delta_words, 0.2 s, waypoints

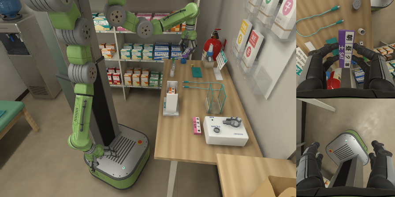R -272 903 513, 26 96 13, -86 29 -42, 126, tips 18 -74 147, 18 74 147, -18 74 147, -18 -74 147. L 248 547 1102, 1 100 0, -90 0 44, 30, tips 18 24 146, 18 -23 146, -18 -23 146, -18 23 146. Base. Camera 1508, -2 66 75, 100 3 0

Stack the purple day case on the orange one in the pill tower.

R right 0 tipaway 0t500500500i500500500m500500500r500500500 L left 5 up 7 near 46 cw 23 close 15t500488496i500521492m500521492r500479493 B500500500
